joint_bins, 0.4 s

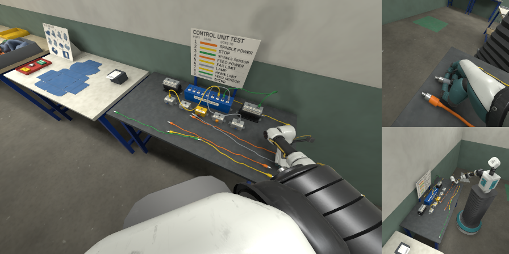R joints -8 47 66 43 -106 -154, 106 -620 -5, -20 -36 -91, -81 58 -5, 1, tips 17 35 104, 21 59 107, 6 44 72, -10 40 64, -22 39 57. Torso joints 438. Base. Head -18 55. Camera 59 -29 730, 54 -18 -82, -32 -95 0

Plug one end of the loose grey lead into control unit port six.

128 128 128 128 128 128 0 127 119 135 126 136 135 128 128 124 128 128 124 128 129 126 128 128 128 128 128 128
